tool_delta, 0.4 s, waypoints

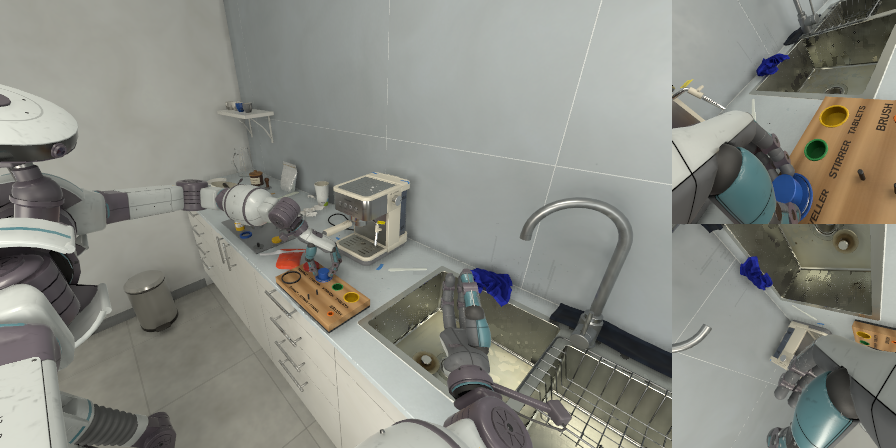R 219 372 465, 9 -70 70, 3 71 70, 36, tips 21 30 153, 34 86 155, 9 86 155. L -78 635 892, -1 100 -3, -100 -2 -6, 31, tips 21 -31 153, 34 -82 155, 9 -83 155. Base. Camera 696, -2 45 89, 100 5 0

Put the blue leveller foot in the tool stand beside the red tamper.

R500501500500500500501t500500500m500500500 L500500502500500500498t500501500i500499500m500499500 B500500500
